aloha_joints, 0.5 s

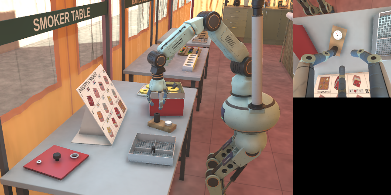R joints -40 34 85 -8 61 -11, 407 334 155, -6 -10 -99, 57 81 -11, 51, tips 0 -34 146, 29 17 147, -29 17 146. Torso joints 270. Base. Camera 149 1821 785, 20 -91 -37, -97 -22 2
[-0.693, 0.595, 1.486, -0.147, 1.064, -0.184, 0.36, 0.000, -0.034, 0.146, 0.029, 0.017, 0.147, -0.029, 0.017, 0.146, 0.270, 0.000, 0.000, 0.000]

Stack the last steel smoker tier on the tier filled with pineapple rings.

[-0.832, 0.786, 1.256, -0.137, 1.050, -0.581, 0.36, 0.000, -0.033, 0.146, 0.030, 0.017, 0.147, -0.029, 0.017, 0.146, 0.270, 0.000, 0.000, 0.000]
